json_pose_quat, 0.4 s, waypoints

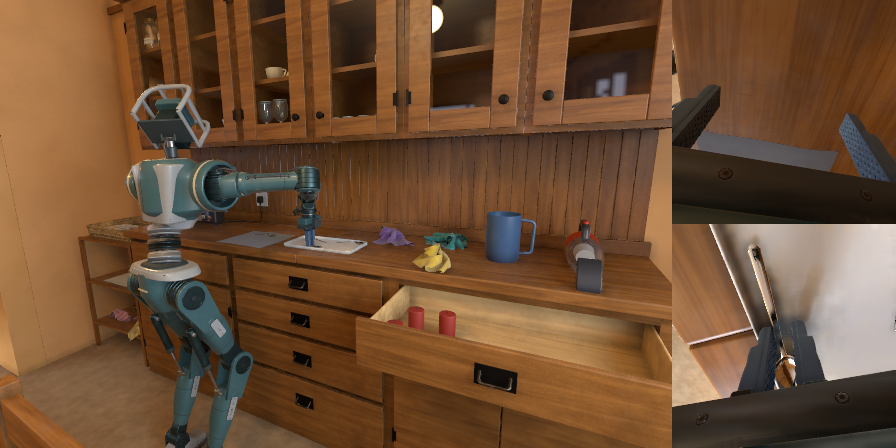R 428 -317 206, 0 0 -100, 100 4 0, 16. L 426 300 304, 1 -1 -100, 100 4 1, 110. Base. Camera -770 -1289 599, 80 56 -20, 57 -82 -3
{"right": {"position": [0.428, -0.317, 0.206], "rotation": [0.000, -0.692, -0.722, -0.002], "gripper": 0.016}, "left": {"position": [0.426, 0.300, 0.304], "rotation": [0.005, 0.695, 0.719, 0.000], "gripper": 0.110}, "base": [0.000, 0.000, 0.000]}

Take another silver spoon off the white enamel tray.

{"right": {"position": [0.427, -0.317, 0.206], "gripper": 0.011}}
